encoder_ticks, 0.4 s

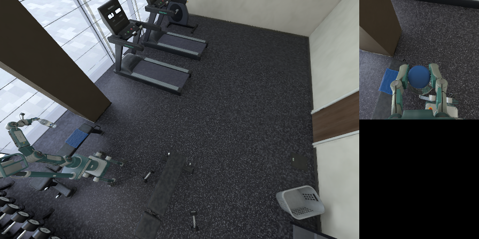R joints 41 -7 71 -30 76 -144, 269 -342 1434, 12 -75 -65, -99 -16 1, 30. Base. Camera -1491 -261 2624, 15 -42 -89, -95 -31 -2
2514,1967,2860,1702,2914,412,30,0,0,2048

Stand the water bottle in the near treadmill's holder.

2513,1967,2858,1701,2916,412,20,-2,-66,2051
